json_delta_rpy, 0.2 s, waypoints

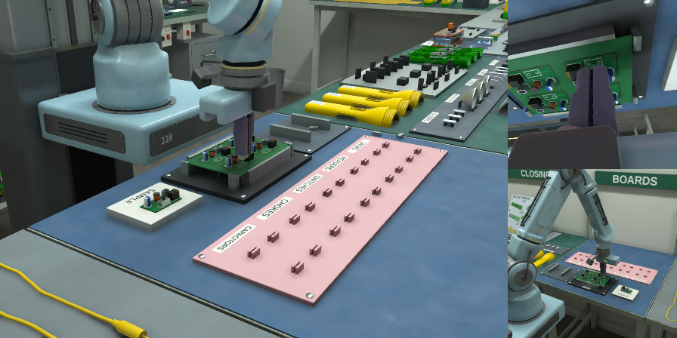R 431 -155 52, 0 0 -100, 1 -100 0, 1. Base. Camera 840 -764 319, -50 78 -38, 84 54 0

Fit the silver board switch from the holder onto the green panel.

{"arm": {"position": {"x": -2.6, "y": -0.6, "z": -5.3}, "rotation": {"roll": 0.0, "pitch": 0.1, "yaw": 0.0}, "grip": 0.00}}
